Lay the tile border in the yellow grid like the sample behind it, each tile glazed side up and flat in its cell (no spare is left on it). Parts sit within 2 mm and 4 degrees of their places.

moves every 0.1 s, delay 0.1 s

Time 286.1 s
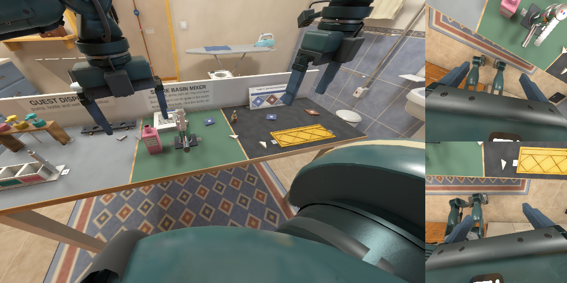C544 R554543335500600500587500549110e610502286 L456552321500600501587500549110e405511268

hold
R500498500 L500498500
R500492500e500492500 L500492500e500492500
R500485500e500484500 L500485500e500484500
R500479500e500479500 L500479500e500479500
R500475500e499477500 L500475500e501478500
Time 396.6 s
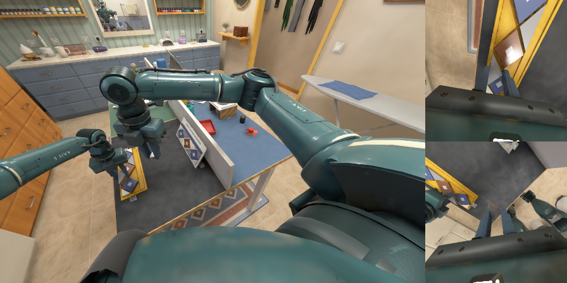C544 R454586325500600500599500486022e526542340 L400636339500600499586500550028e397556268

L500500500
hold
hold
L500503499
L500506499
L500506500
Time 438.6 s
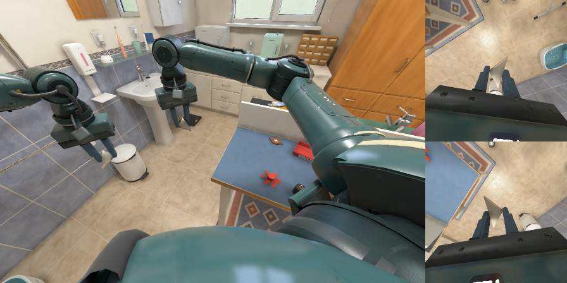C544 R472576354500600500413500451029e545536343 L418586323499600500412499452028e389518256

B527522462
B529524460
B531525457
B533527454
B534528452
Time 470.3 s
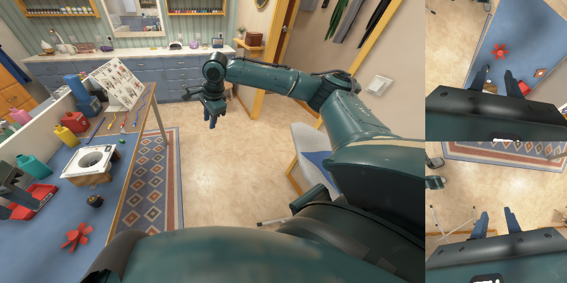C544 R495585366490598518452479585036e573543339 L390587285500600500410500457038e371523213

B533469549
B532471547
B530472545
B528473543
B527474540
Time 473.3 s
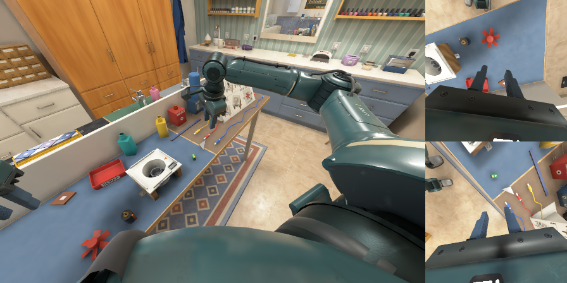C544 R495585366490598518452479585036e570543344 L390587285500600500410500457038e372523212

B542470575
B541471571
B538473566
B534475560
B529478553
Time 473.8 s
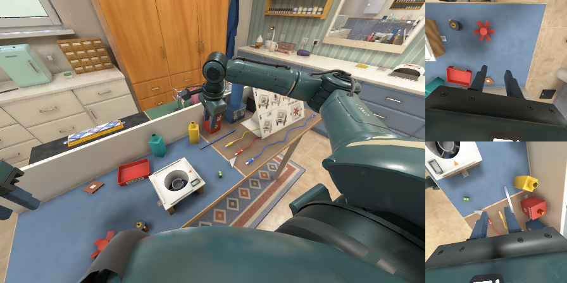C544 R496585366490598518452479585036e573543339 L391587284500600500410500457038e371523212

B524482544
B518486534
B512491522
B506495511
hold
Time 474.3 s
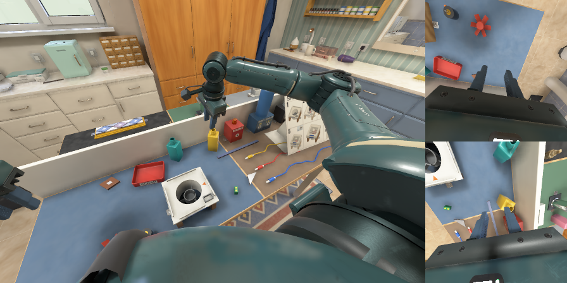C544 R496586366490598518452479585036e573543338 L391587284500600500410500457038e372523212

hold
hold
hold
R502500501
R513500506
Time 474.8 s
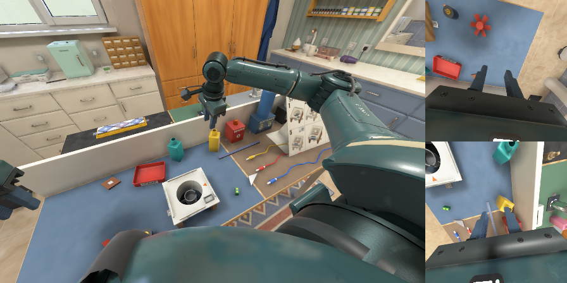C544 R496585366490598518452479585036e573543339 L391587285500600500410500457038e372523213

R525501512
R535505517500501500500
R539513518
R532528514
R522541510
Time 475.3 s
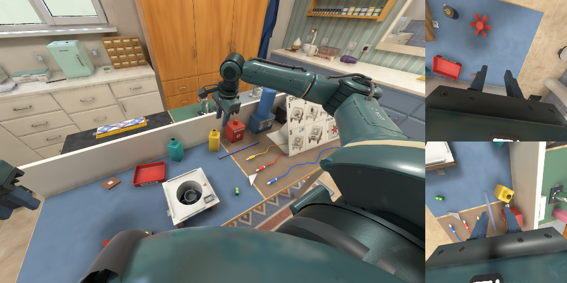C544 R508587372490598518453479586036e584544334 L391587285500600500410500457038e371523213

R514548506
R509550504500501500500
R506550502e501511498
R503548501e498509500
R502542500e495513501
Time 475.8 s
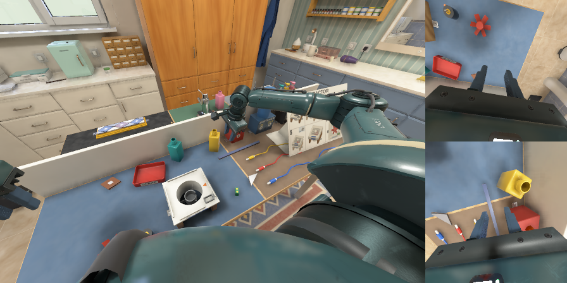C544 R517614377490598518454479586036e588551331 L391587285500600500410500457038e371523213

R501535500e495512501
R500526500500501500500
R500519500
R501510500
hold
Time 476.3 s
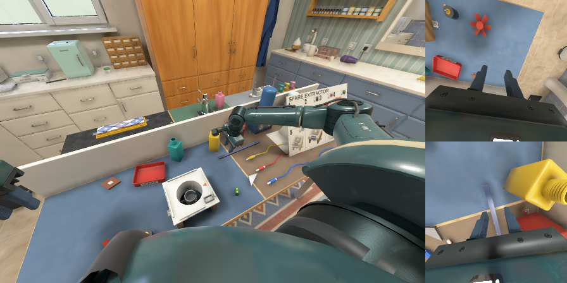C544 R518632377490598518454480587036e586557331 L391587285500600500410500457038e372523213

R500500499
hold
R500500500
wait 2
R511503506500500500496
R523506512500500500493
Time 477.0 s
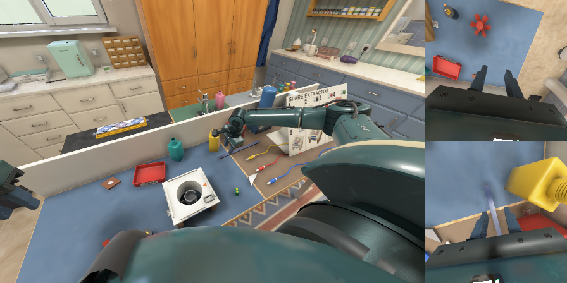C544 R518632377490598518454479587036e586557331 L391587285500600500410500457038e371523213

R531509514500500500495
R531510515500500500495
R527510513
R521511510
R512511506
